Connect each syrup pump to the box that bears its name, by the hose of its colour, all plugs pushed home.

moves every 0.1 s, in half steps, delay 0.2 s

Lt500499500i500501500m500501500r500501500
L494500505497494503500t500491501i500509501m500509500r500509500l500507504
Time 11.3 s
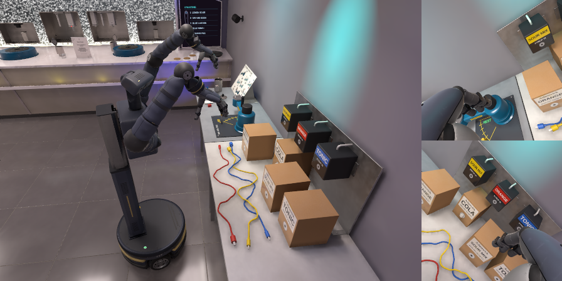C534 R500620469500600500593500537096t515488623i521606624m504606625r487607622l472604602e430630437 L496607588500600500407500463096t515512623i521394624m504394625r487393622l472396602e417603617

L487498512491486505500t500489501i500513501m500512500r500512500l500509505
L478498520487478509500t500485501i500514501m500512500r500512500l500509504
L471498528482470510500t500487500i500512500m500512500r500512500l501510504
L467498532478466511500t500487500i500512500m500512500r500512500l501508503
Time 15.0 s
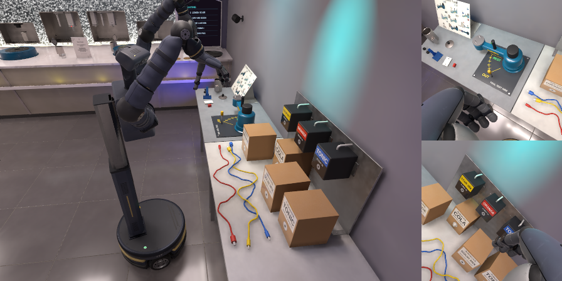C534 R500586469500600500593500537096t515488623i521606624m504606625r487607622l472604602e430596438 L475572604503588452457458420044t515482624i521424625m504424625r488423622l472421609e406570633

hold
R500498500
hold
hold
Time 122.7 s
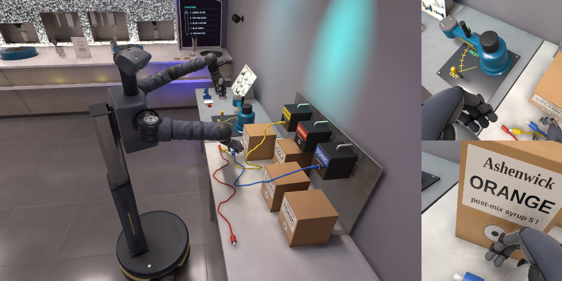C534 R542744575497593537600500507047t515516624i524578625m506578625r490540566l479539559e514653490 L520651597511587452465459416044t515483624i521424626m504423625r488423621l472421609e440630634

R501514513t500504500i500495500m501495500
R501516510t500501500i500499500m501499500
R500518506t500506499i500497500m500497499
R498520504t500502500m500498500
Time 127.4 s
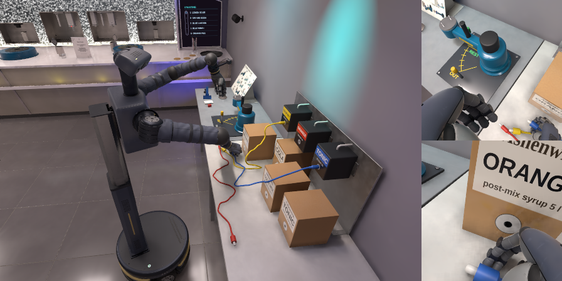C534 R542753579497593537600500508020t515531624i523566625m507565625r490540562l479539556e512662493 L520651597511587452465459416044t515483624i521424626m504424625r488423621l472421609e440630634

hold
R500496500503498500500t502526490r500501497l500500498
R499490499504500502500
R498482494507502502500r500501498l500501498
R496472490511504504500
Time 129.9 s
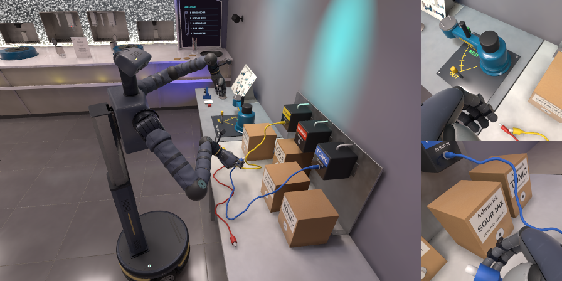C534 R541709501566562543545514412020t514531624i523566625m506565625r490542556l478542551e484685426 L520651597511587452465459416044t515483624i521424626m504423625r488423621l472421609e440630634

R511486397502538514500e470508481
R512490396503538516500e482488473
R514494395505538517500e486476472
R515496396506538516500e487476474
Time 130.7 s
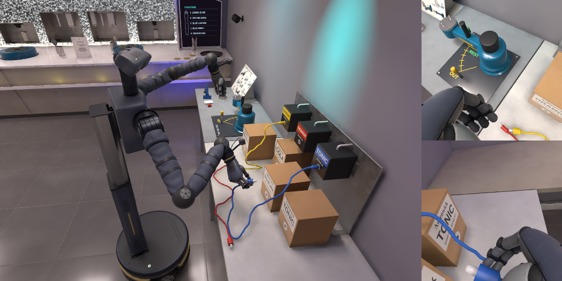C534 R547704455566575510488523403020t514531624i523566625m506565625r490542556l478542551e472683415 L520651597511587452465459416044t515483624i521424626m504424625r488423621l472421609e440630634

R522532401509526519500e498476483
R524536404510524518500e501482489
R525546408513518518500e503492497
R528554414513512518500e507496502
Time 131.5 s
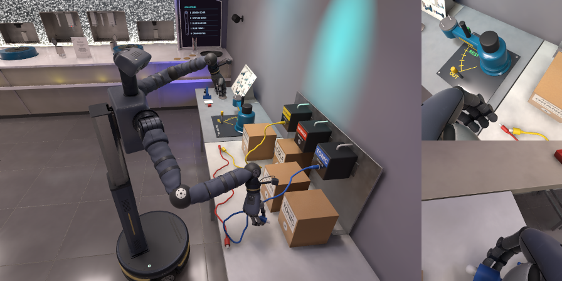C534 R557722414544589507453529417020t515531624i523566625m506565625r490542556l478542551e472679411 L520651597511587452465459416044t515483624i521424626m504424625r488423621l472421609e440630634

R520554517516454494500
R519544531515452492500t501526490i499486495m500488495r499501500
R519534537513456491500
R518524535512464492500
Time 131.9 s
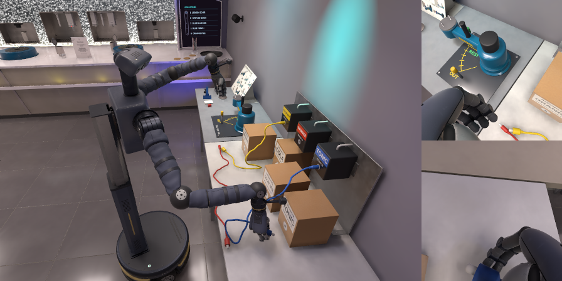C534 R563736411538588529474540412020t516530624i523566625m506564625r490542556l478542551e471682413 L520651597511587453465459416044t515483624i521424626m504424625r488423621l472421609e440630634

R520514528507472493500
R523508523506480495500
R519504515503488497500
R508502506
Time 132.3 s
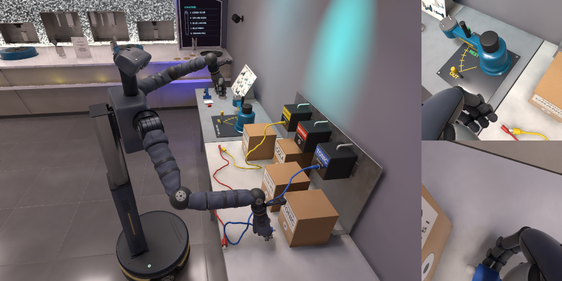C534 R567742418532583546500549413020t516530625i524565625m507564624r489543556l478542551e470684414 L520651597511587452465459416044t515483624i521424626m504424625r488423621l472421609e440630634

hold
hold
hold
hold
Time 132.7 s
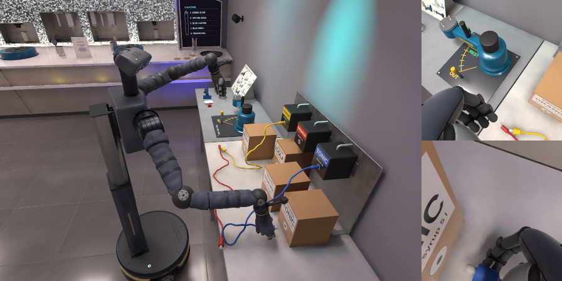C534 R569742420530582549505550413020t516530625i524565625m507564624r489543556l478542551e472685416 L520651598511587452465459416044t515483624i521424626m504423625r488423621l472421609e440630634

hold
hold
Rt499527490i498488496m499489496
hold
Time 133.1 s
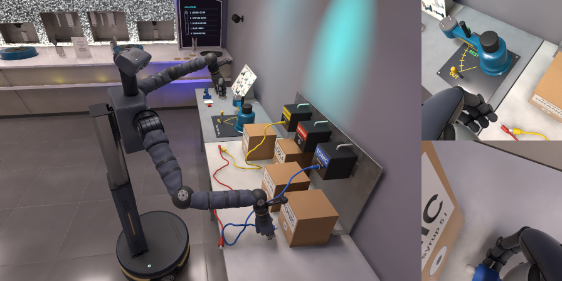C534 R569742420531582549505550413020t516530625i524565625m507564624r489543556l478542551e472685416 L520651597511587452465459416044t515483624i521424626m504423625r488423621l472421609e440630634

hold
R513500502
R522498504503498500500
R527498506503496500500
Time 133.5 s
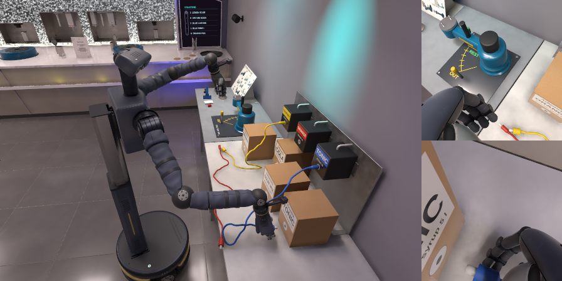C534 R570742420531582549505550413020t515530624i524565625m507564625r489543556l478542551e472685416 L520651597511587453465459416044t515483624i521424626m504424625r488423621l472421609e440630634

R528498505
R527500503500498500500
R525500504
R520498504
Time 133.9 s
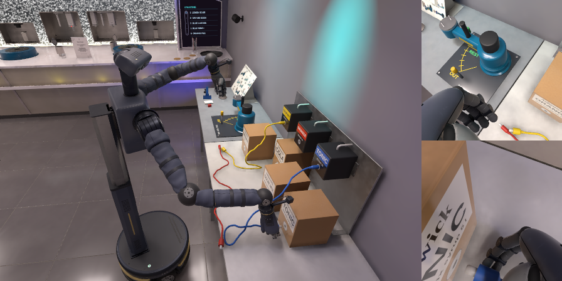C534 R576742422529581550506551414020t514530624i524565625m507564625r489543556l478542551e478685420 L520651597511587453465459416044t515483624i521424626m504424625r488423621l472421609e440630634

R515498502t503527490
R511498501
R508500501
R506500500
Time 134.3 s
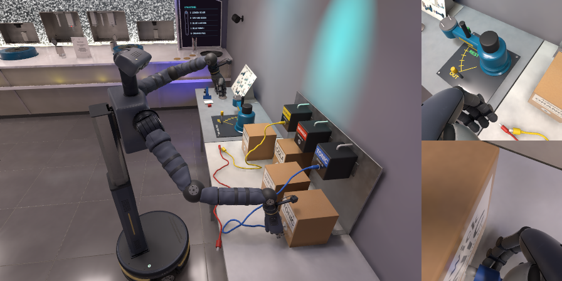C534 R580742422529581550506551414020t514530624i524565625m507565625r489543556l478542551e483684424 L520651597511587453465459416044t515483624i521424626m504424625r488423621l472421609e440630634

R504500502
hold
hold
hold
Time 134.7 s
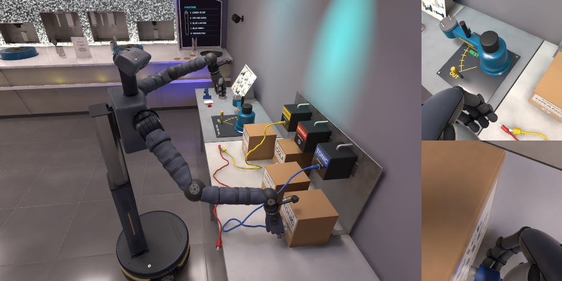C534 R580742422529581550506551414020t513530624i524565625m507565625r489543556l478542551e484684425 L520651597511587453465459416044t515483624i521424626m504424625r488423621l472421609e440630634

R505498503501500501500t504531487i498486495m499486494
R508498503t505534485i497484495m498484493
R512498505501502501500t505535484i497483494
R514498507501504501500t506535484
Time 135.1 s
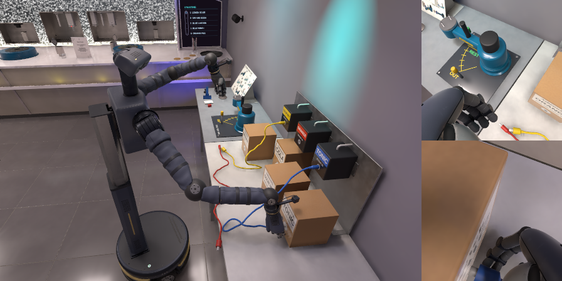C534 R581742422528582550506551414020t513530624i524565624m507565625r489543556l478542551e484684425 L520651597511587453465459416044t515483624i521424626m504424625r488423621l472421609e440630634

R514498507503504503500m500483493
R514498507504504502500
R517498507
R519498507501502499500
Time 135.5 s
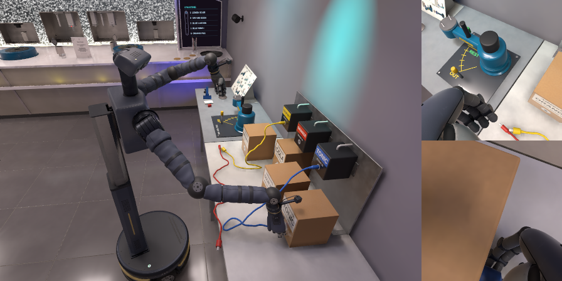C534 R582742423528582551502552415019t512531624i522565625m506565625r489543556l478542551e487683427 L520651597511587453465459416044t515483624i521424626m504423625r488423621l472421609e440630634

R522498510
R523498511t509534485m499481491
hold
L503502503
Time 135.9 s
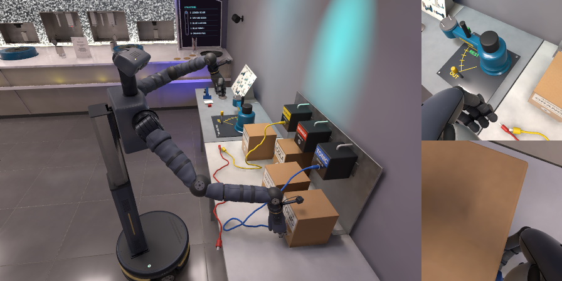C534 R584742423528582551500553415019t511532624i522565625m506566626r489543556l478542551e490683429 L520650597511587453465459416044t515483624i521424626m504423625r488423621l472421609e440630634

R514496509
hold
R512496508t511533486i499482494
R505498506
R499498501501500499500 L507502502
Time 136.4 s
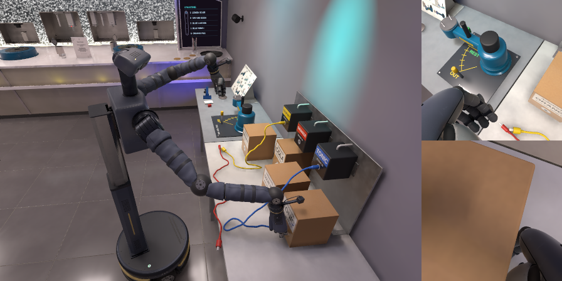C534 R584742423528582550500553415019t510532624i522565625m505566626r489543556l478542551e491682430 L519650597511587453465459416044t515483624i521424626m504424625r488423621l472421609e440630634

R496498501 L504502502
R496498501
R496498501
hold
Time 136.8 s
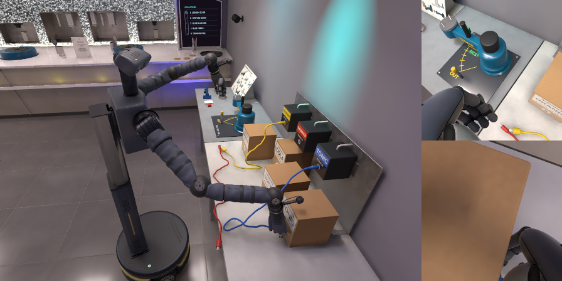C534 R584742423528581551501553415019t512531624i523565625m506566626r489543556l478542551e489683429 L520651597511587453465459416044t515483624i521424626m504423625r488423621l472421609e440630634

R497498500 L500500500
hold
Rt506526490i498486495m500485493 L500496500
Rt502509498i499495499m500495498 L497480500
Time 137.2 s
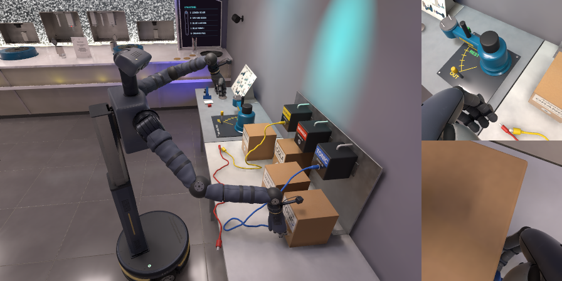C534 R583742423528581551501553415019t513531624i524565625m506565626r489543556l478542551e488683428 L520651598511587453465459416044t515483624i521424626m504424625r488423621l472421609e440630634

R496498498t500499500i500501500m500501500 L497460500
R493490495t500498500i500502500m499502500 L499438501e498448489
R486482491t500498500i500504500m499503500e490490480 L500426500e498434483
R480472483t500497500i500504500m500504500 L499430499e497440481
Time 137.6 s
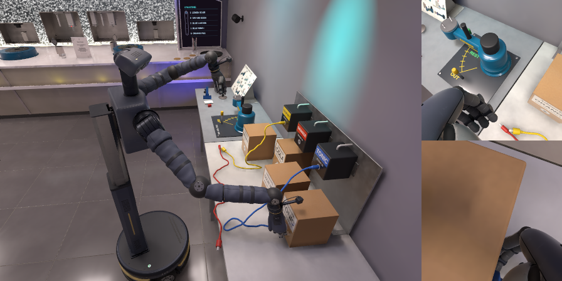C534 R583742423528581551501553415022t514530625i524566625m506566626r489543556l478542551e488683428 L521647597511587452465459416044t515483624i521424626m504423625r488423621l472421609e441628633

R469468480t500487499i500512500m500511499r500498503l501498504 L497446497e497452484
R456462480499500501500t501488500i500509501m501509500r501497504l500499503 L499460501e497466487
R442458482t501496500i500501500m500501500r500498506l501498506 L500472503
R425458494497498500500t501498500i500499500m501500500
